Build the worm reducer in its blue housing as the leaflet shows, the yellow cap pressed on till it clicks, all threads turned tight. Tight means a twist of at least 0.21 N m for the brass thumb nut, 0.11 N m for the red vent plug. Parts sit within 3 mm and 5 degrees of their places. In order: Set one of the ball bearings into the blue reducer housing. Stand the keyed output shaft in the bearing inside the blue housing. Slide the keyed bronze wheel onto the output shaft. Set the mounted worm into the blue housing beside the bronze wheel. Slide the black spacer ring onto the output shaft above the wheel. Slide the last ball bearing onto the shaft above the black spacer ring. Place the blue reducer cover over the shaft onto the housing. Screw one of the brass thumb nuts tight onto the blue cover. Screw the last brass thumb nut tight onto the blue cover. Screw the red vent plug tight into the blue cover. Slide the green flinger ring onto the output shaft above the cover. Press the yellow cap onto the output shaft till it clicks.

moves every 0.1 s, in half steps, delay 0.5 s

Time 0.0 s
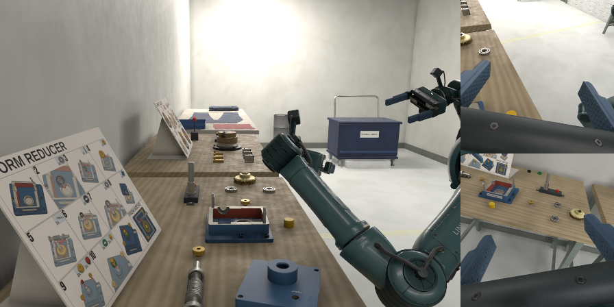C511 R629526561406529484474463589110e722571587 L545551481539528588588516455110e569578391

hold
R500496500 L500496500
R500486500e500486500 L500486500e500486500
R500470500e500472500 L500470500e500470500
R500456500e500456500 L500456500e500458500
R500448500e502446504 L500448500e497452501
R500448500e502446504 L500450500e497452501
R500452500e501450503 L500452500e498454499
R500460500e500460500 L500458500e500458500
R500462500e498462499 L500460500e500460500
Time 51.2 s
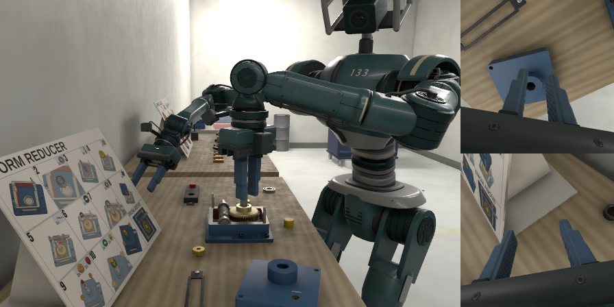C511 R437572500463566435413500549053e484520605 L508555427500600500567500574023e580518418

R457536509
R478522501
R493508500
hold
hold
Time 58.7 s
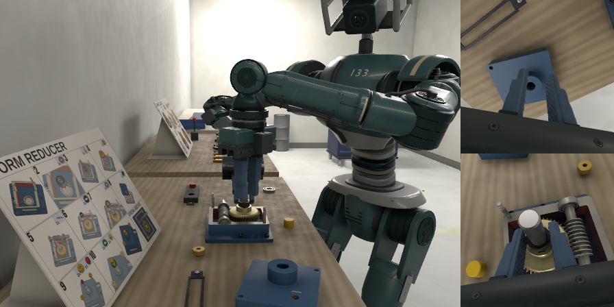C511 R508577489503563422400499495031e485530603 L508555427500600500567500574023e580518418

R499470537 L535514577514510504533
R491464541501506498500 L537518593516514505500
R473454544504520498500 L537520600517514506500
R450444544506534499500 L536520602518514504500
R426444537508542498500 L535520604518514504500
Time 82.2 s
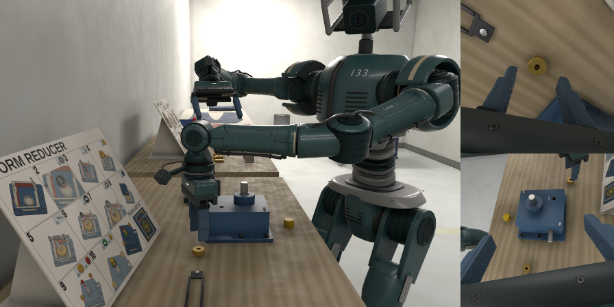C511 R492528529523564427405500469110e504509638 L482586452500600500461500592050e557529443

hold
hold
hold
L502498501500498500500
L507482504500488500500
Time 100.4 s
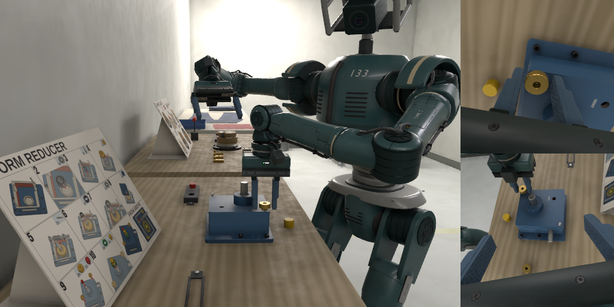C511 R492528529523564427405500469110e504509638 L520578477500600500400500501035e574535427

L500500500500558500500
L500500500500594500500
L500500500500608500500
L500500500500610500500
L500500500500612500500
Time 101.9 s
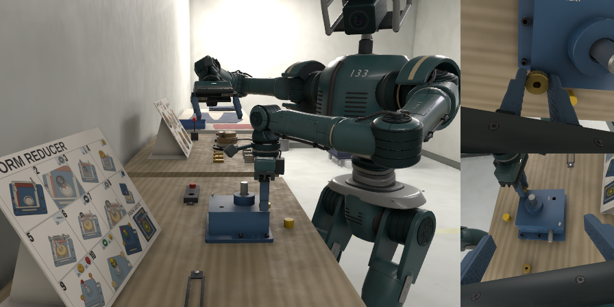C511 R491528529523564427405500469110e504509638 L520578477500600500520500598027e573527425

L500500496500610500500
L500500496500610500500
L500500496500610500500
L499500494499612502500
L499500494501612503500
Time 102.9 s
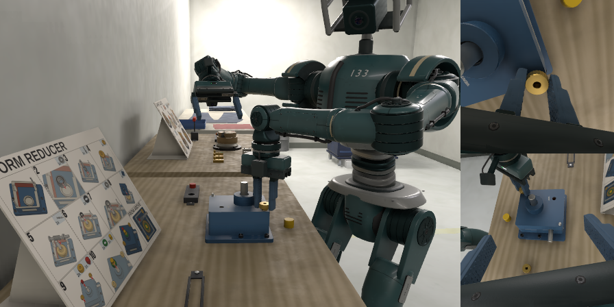C511 R492528529523564427405500469110e504509638 L520578477500600500580500440027e573521424

L497500498501594503500
L497500498500552500500
L498500499500518500500
hold
hold
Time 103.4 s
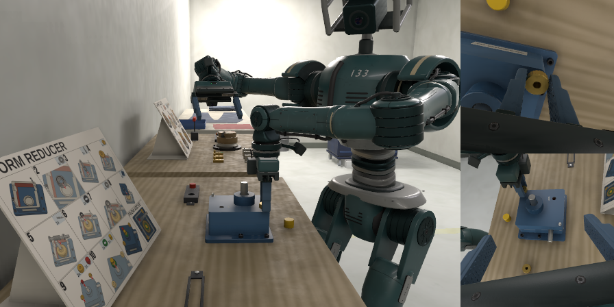C511 R492528529523564427405500469110e504509638 L520578477501600500493500400027e572519423

L498500499500498500510
L498500499500498500508
hold
hold
L500500500500484500500
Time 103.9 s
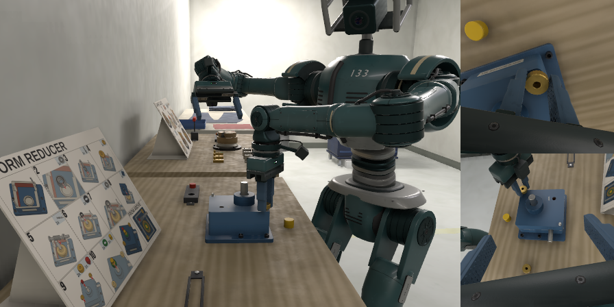C511 R492528529523564427405500469110e504509638 L520578477501600500451500413027e572518423

L500500500500444500500
L500500500500410500500
L500500500500396500500
L500500500500392500500
L500500500500392500500e499502502
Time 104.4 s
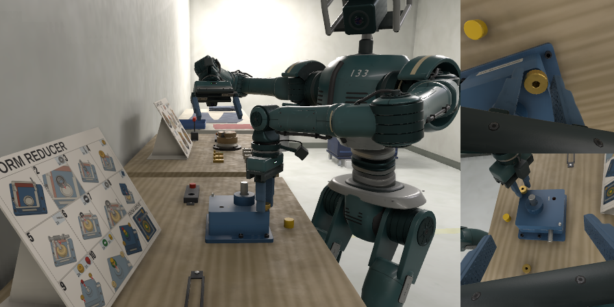C511 R492528529523564427405500469110e504509638 L520578477501600500451500413035e572518423

L500500500500392500500
L500500500500392500500
L500500500500392500500
L500500500500392500500
L500500500500392500500
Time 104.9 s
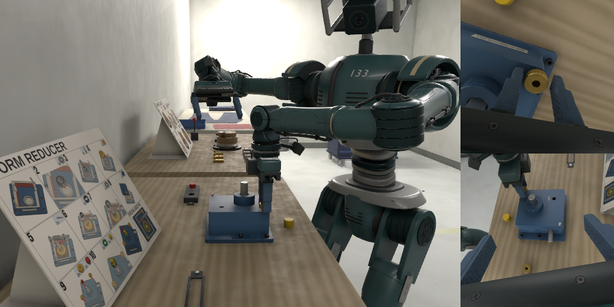C511 R492528529523564427405500469110e504509638 L520578477500600500523500403035e573520423

L500500500500392500500
L500500500500392500500
L500502500500392500500
L500500500500392500500
L499500502500392500500
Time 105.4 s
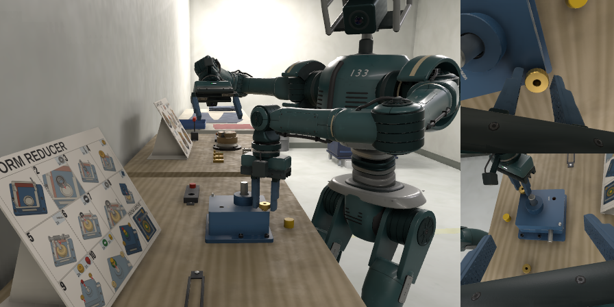C511 R492528529523564427405500469110e504509638 L520578477500600500593500464035e573521424

L500500500500392500500
L500500500500392500500
L500500500500392500500
L500502500501392498500
L500500500500392500500
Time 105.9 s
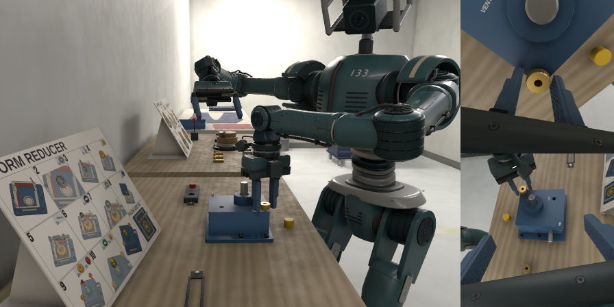C511 R492528529523564427405500469110e504509638 L520578477500600500582500557035e573524424

L500500500500392500500
L500500500500394500500
L500500500500394500500
L500500500500392500500
L500500500501392498500
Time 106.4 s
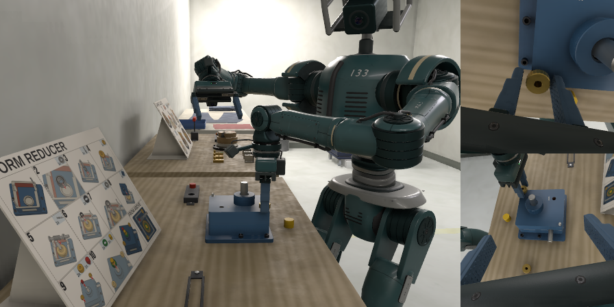C511 R492528529523564427405500469110e504509638 L520579477500600500499500600035e574528425

L500500500501402498500
L500500500500426500500
L500500500500454500500
L500500500500478500500
hold
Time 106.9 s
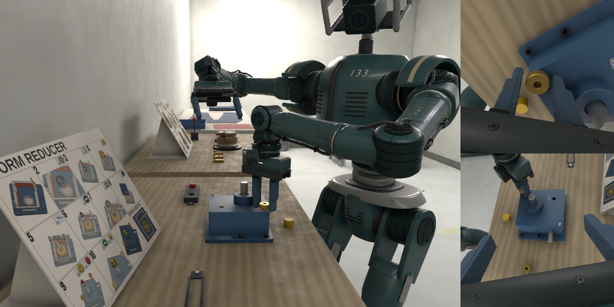C511 R492528529523564427405500469110e504509638 L520578477500600500417500556035e574532426

hold
L500500500500500500465
hold
hold
hold
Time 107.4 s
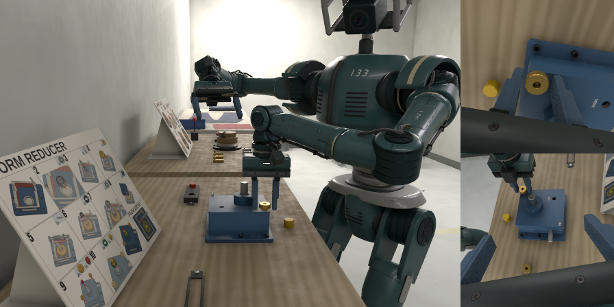C511 R492528529523564427405500469110e504509638 L520578477500600500400500501035e575535427

L500500500500518500500
L500500500500558500500
L500500500500594500500
L500500500500608500500
L500500500500610500500
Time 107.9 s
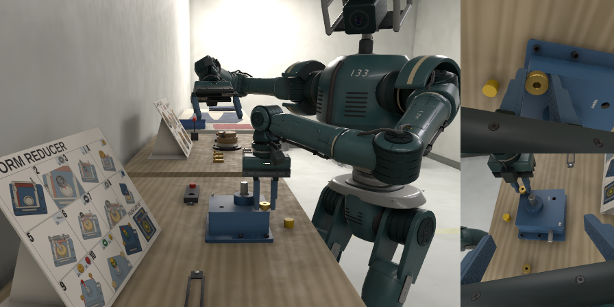C511 R492528529523564427405500469110e504509638 L520578477500600500400500501027e575535427

L502500501499612502500
L503500499499612502500
L503500499500612500500
L503500499500612500500
L503500499500612500500
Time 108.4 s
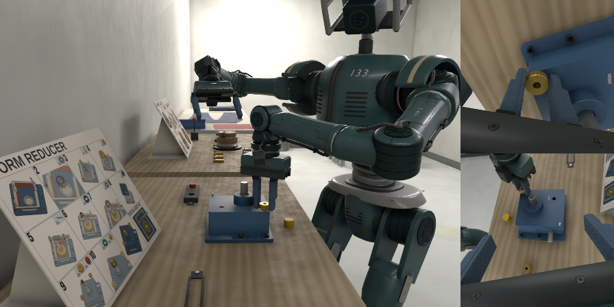C511 R491528529523564427405500469110e504509638 L520578477500600500416500554027e574532426

L504500498500612500500
L502500497500610500500
L502500497500610500500
L502500497500610500500
L503500495500612500500
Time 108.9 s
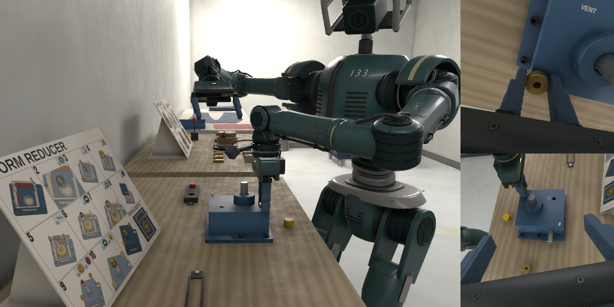C511 R491528529523564427405500469110e504509638 L519578477500600500500500600027e574528425

L501500494499610502500
L501500494499610502500
L500500496499610502500
L499500494499612502500
L499500494499612502500
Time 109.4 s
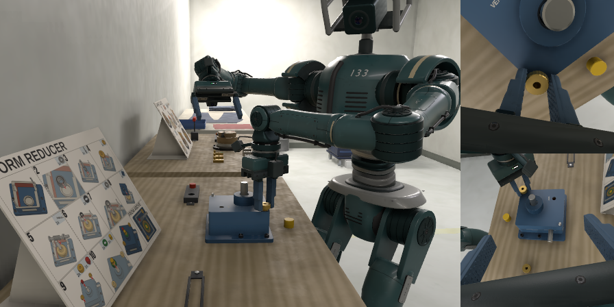C511 R492528529523564427405500469110e504509638 L520579477500600500585500553027e573525424

L499500494499610502500
L499500494501610503500
L498500496501610503500
L498500496501612503500
L498500496501612503500
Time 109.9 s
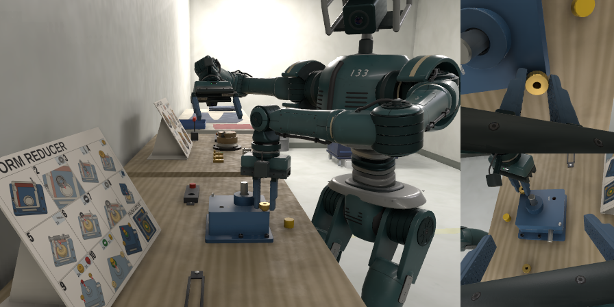C511 R492528529523564427405500469110e504509638 L520579477501600501590500457027e573522424

L497500498501612503500
L497500498501594503500
L497500498502554501500
hold
hold
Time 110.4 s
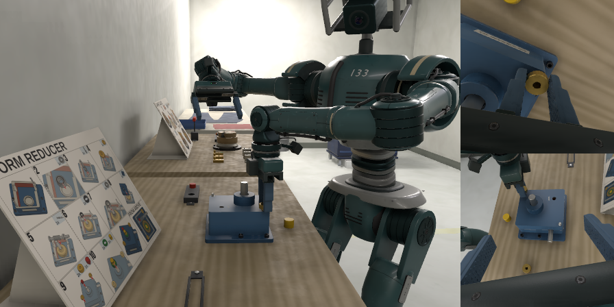C511 R492528529523564427405500469110e504509638 L520579477501600500513500401027e572519424

L497500498500498500510
L497500498500498500508
hold
L501500503
L501500503502496501500
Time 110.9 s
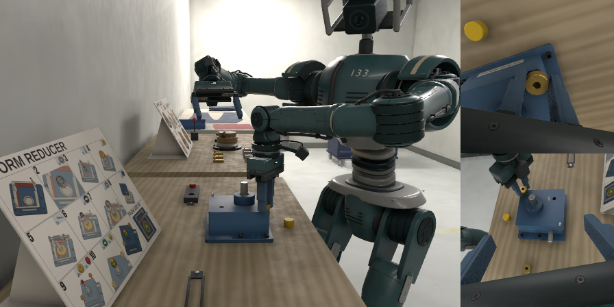C511 R492528529523564427405500469110e504509638 L520579477501600500451500413027e572518423

L500500500500466500500
L500500500500424500500
L500500500500398500500e500500500
L500500500500392500500
L500500500500392500500
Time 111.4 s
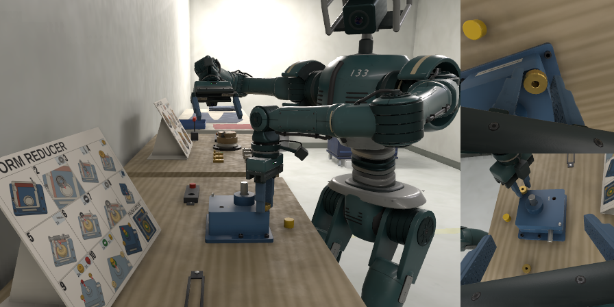C511 R492528529523564427405500469110e504509638 L520579477501600500451500413035e572518423

L500500500500392500500
L500500500500394500500
L500500500500392500500
L500500500500392500500
L500500500501392498500
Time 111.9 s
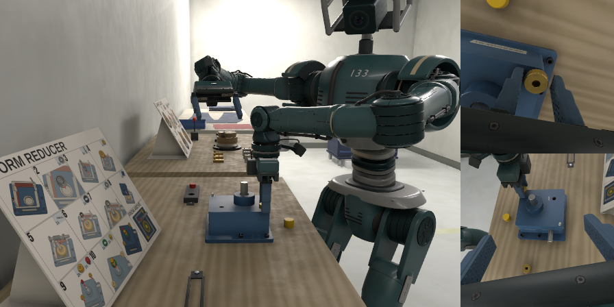C511 R492528529523564427405500469110e504509638 L520579477500600500514500401035e572518423

L500500500501392498500
L500500500500392500500
L500500500500392500500
L500500500500392500500
L500500500500392500500
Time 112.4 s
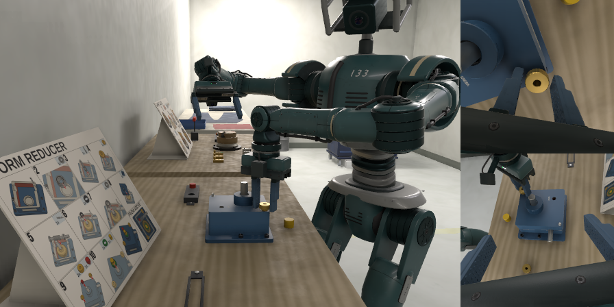C511 R492528529523564427405500469110e504509638 L520579477500600500590500455035e573521424

L500500500500392500500
L500502500500392500500
L500500500500392500500
L500500500500394500500
L500500500501394498500
